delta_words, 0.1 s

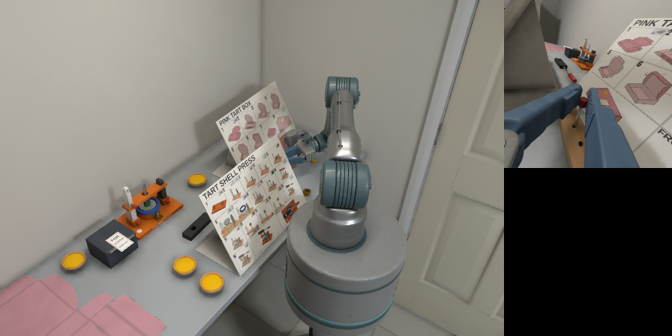R 93 1030 1423, -91 15 -38, -38 0 92, 12. Base. Camera 1119, 0 60 80, 100 0 0

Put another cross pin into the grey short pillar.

R left 12 up 23 away 1 tipaway 5 ccw 3 tipright 2 close 12
